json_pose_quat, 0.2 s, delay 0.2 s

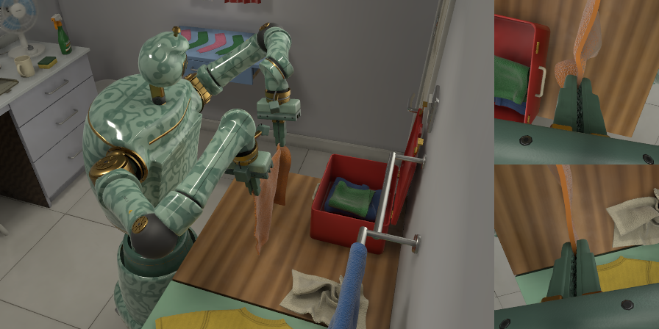R 458 -156 291, 11 17 -98, 99 -3 10, 3. L 468 44 307, 11 -17 -98, -99 4 -12, 3. Base. Camera 752 -948 1026, -29 74 -61, 94 34 -4
{"right": {"position": [0.458, -0.156, 0.291], "rotation": [0.024, -0.711, -0.696, -0.098], "gripper": 0.003}, "left": {"position": [0.468, 0.044, 0.307], "rotation": [0.019, 0.687, -0.719, 0.101], "gripper": 0.003}, "base": [0.000, 0.000, 0.000]}

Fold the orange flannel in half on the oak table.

{"right": {"position": [0.459, -0.159, 0.290], "gripper": 0.000}, "left": {"position": [0.468, 0.047, 0.306], "rotation": [0.021, 0.688, -0.719, 0.098], "gripper": 0.001}}
